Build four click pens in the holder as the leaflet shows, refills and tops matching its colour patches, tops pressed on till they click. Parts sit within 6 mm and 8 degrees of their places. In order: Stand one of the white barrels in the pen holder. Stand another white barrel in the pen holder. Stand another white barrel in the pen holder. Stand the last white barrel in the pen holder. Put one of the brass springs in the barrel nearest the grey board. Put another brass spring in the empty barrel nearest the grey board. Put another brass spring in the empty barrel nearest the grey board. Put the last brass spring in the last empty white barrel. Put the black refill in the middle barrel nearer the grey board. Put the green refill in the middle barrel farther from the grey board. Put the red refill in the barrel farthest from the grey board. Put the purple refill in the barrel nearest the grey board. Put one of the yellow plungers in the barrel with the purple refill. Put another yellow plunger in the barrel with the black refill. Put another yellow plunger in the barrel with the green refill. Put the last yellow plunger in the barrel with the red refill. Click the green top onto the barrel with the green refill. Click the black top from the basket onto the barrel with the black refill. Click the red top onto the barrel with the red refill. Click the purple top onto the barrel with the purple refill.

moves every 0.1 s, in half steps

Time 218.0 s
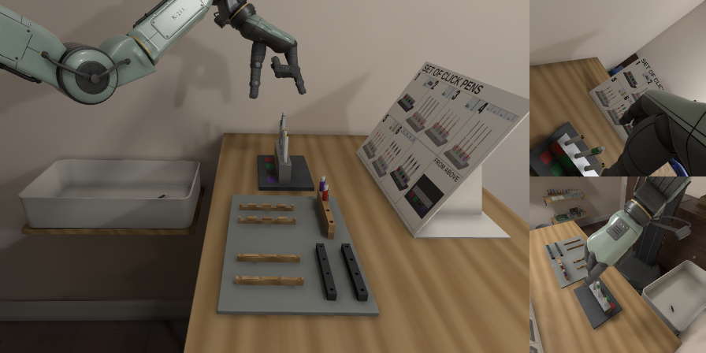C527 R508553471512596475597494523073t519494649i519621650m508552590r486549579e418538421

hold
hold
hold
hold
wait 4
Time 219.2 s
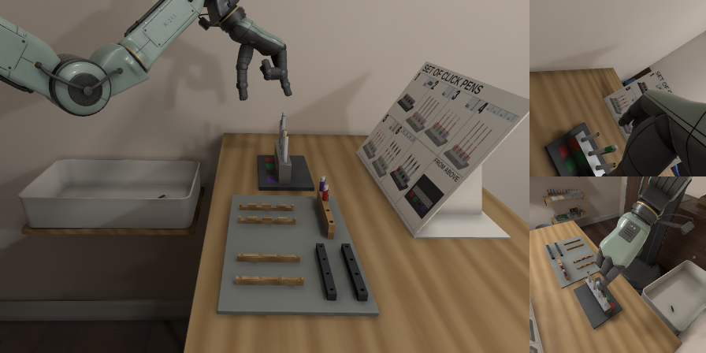C527 R501555475514596478590497543063t520500649i520612651m508552590r486549579e415543419

R454518519500464506500t499511500i500496498
R454518519500466508500t500509499i500495499
R453518521500466508500t500510494i500493500
R453516521500464508500t501511486i500491495
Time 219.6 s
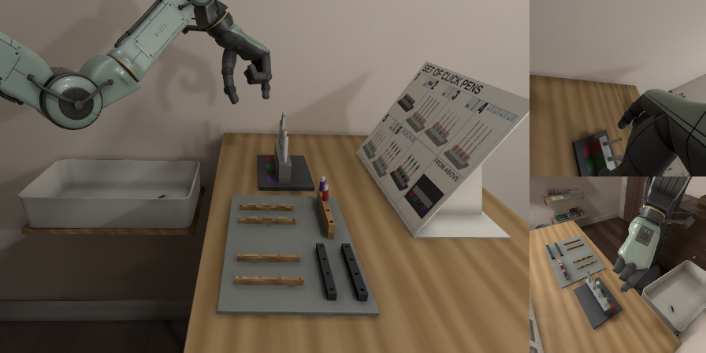C527 R490559479515597481576501565045t520514645i520604650m508552590r486549579e411548416

R451516520500464508500t501510483i500490489
R451516520500464508500t501506487i501490485
R453518521500464508500t501506493i502491486
R455516521500464506500t501508498i502491492
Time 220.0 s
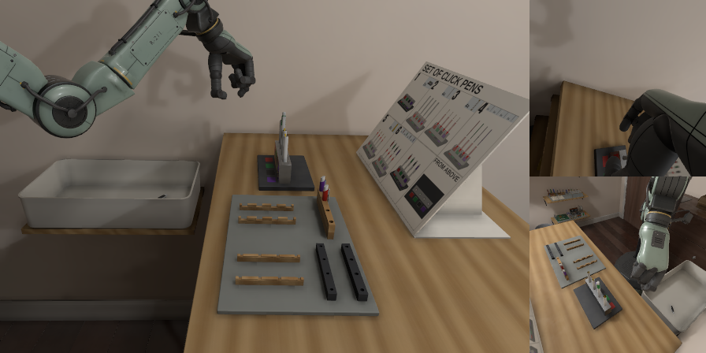C527 R480563484515598485555505584027t522524629i522589632m508552590r486549579e409552414

R453516521500464506500t501510499i502491497
R453518521500464508500i501491499
R453518521500466508500
R453516521500466508500t500499500i501495500
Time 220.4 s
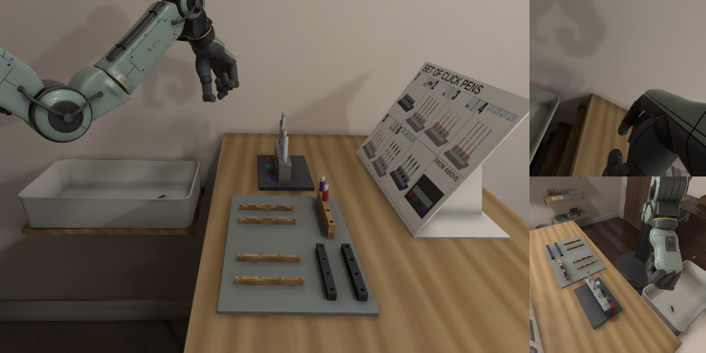C527 R471566488514598488533507594014t522533629i523580630m508552590r486549579e407554413

R453516521500464508500t500499500
R455518521500464508500t500501500i500498500
R455518521500466508500t500504500
R453516521500464508500t500501499i500498499
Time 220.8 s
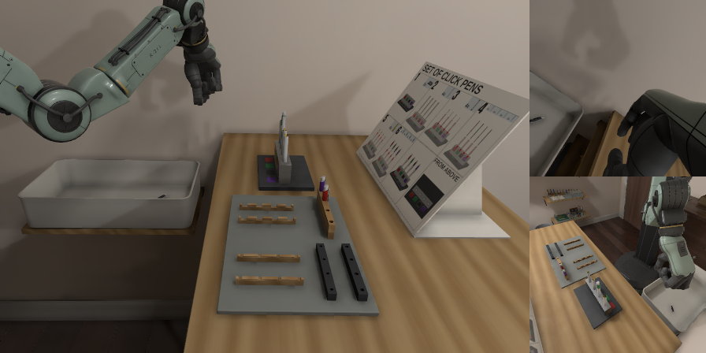C527 R459571494512599492502508600011t522534629i523577631m508552590r486549579e406554414

R453516521500464508500t500502499i501496499m500500497r500500498
R455516521500466506500t500502500i500500501m500501500r500500501
R455516521500464506500t500502500i500499500m500501500r501500500
R453516521500464508500i500502500m500500502r500500501
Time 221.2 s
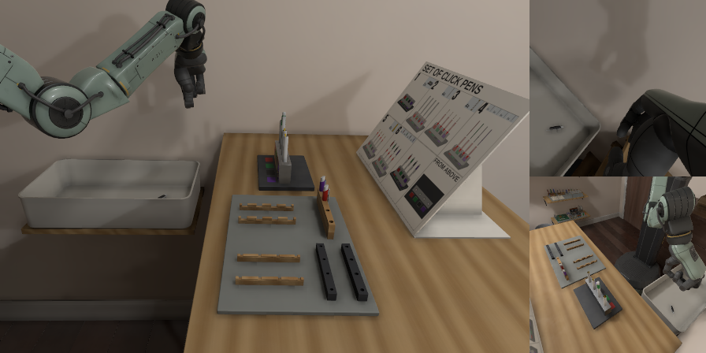C527 R448574499509599494474508596009t522536628i524575630m508553589r487549579e405553416

R453516521500466508500i500501500
R453516521500466508500
R455516521500464508500
R455516521500464506500
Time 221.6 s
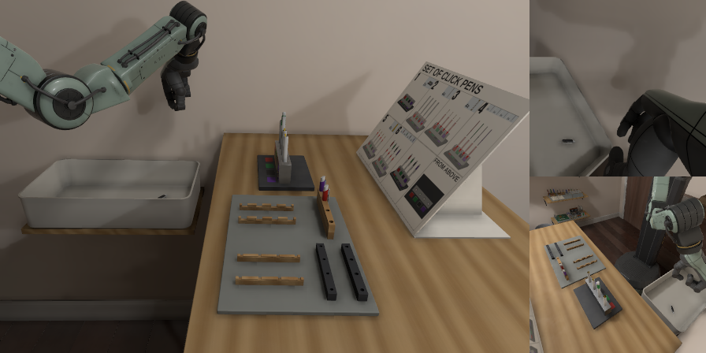C527 R438578504505600496449506586009t522536628i524576631m508552590r486549579e405550420

R453518521500464506500t500500501
R453518521500466508500
R455514521500466508500
R455514521500466506500
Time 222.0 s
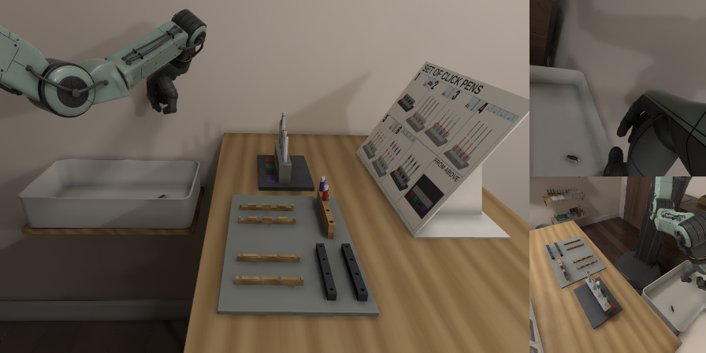C527 R428582508501600496428503569009t522536629i524576631m508552590r486549579e404546425

R457516522500466506500
R462514519500470506500
R477506510501482504500
hold
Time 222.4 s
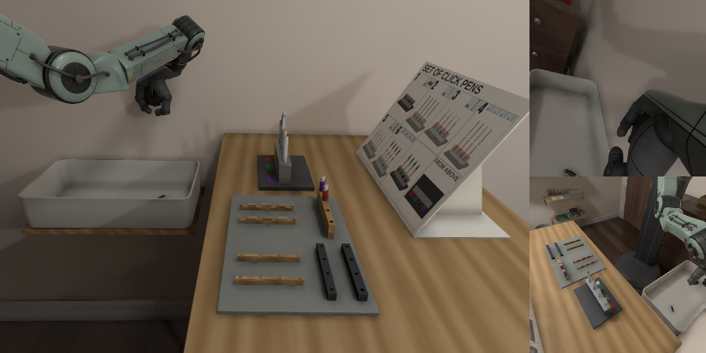C527 R421584512498600496416500555009t522536629i524576631m508552590r486549579e403541431

R500500500500500500500
hold
hold
hold
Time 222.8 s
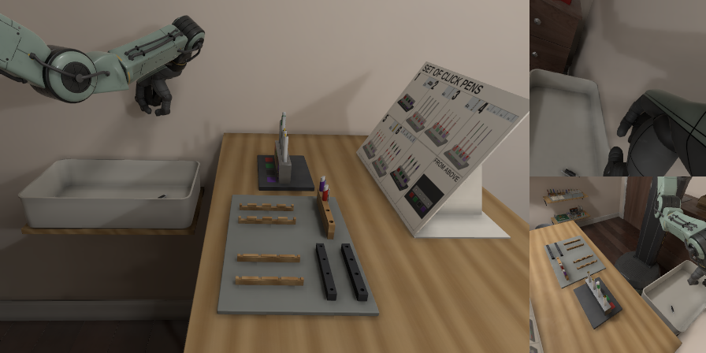C527 R421584512498600496416501555009t522536629i524576631m508552590r486549579e403541431

R501504498e500510500
R501512498e500518500
R500524500e500526500
R500532500e500532500
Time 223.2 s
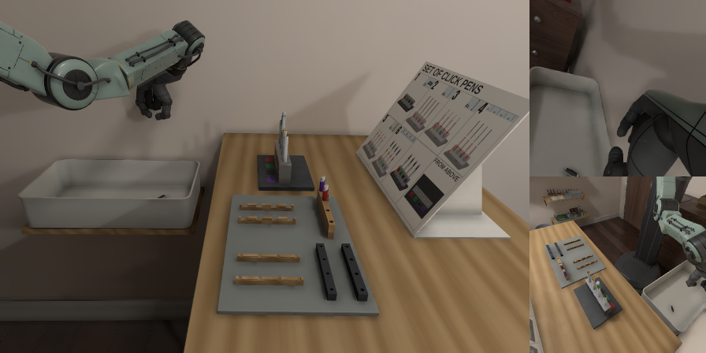C527 R421588512498600496417501555009t522536629i524576631m508552590r486549579e403544431

R500540500e500540500
R500546500e498544499
R500552500e498544499
R500550500e499542498
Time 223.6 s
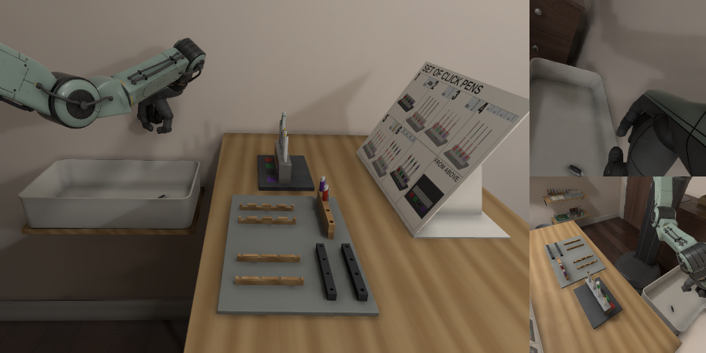C527 R421598512498600496417501555009t522536629i524576631m508552590r486549579e403553431

R500540500e500540500
R500536500e500542500
R500542500e500544500
R500546500e498544499
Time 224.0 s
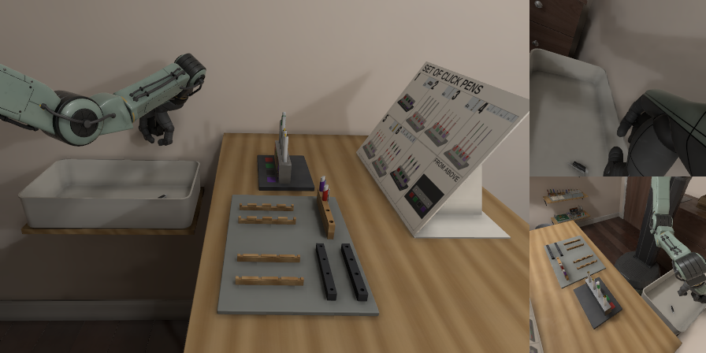C527 R421608512498600496417501555009t522536629i524576631m508552590r486549579e403563431

R500542500e500542500
R500540500e500542500
R500542500e500544500
R501542498e498544499
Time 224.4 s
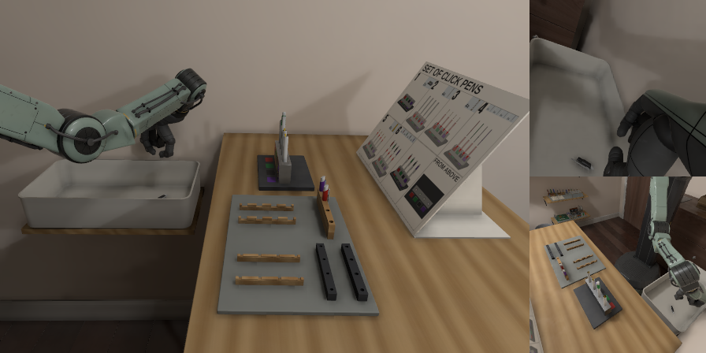C527 R421618512498600496417501555009t522536629i524576631m508552590r486549579e403572431

R500542500e499544498
R500542500e500544500
R500544500e500544500
R500542500e500544500
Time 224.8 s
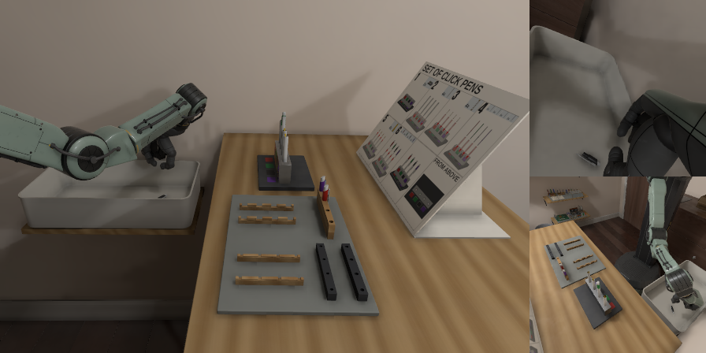C527 R421627512498600496417501555009t522536629i524576631m508552590r486549579e403582431

R500542500e500544500
R500544500e498544499
R500544500e498544499
R500542500e500544500
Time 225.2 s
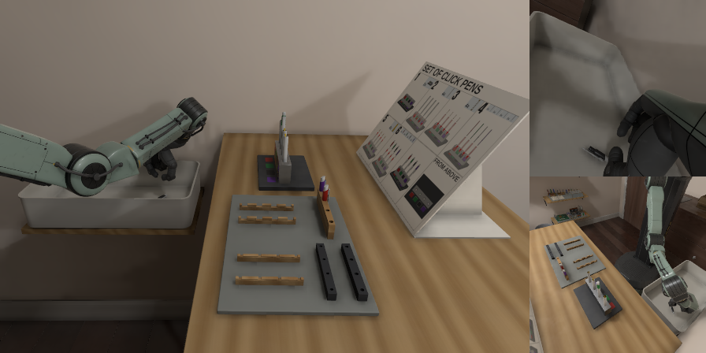C527 R421637512498600496417501555009t522536629i524576631m508552590r486549579e403591431

R500540500e500544500
R500534500e500542500
R500524500e500534500
R500514500e500520500
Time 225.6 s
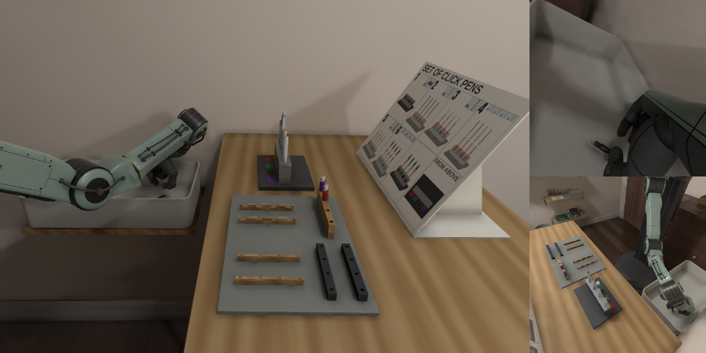C527 R421644512498600496417501555009t522536629i524576631m508552590r486549579e403600431

hold
hold
hold
hold
R500518500
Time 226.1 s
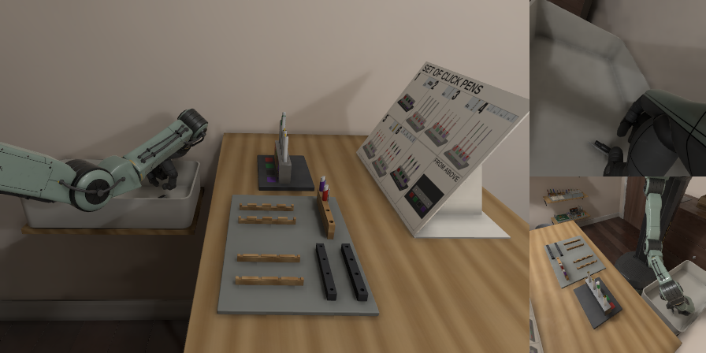C527 R421644512498600496417501555009t522536629i524576631m508552590r486549579e403601431

R499532502501500498500
R497534503
R498528501502498501500
R500520500
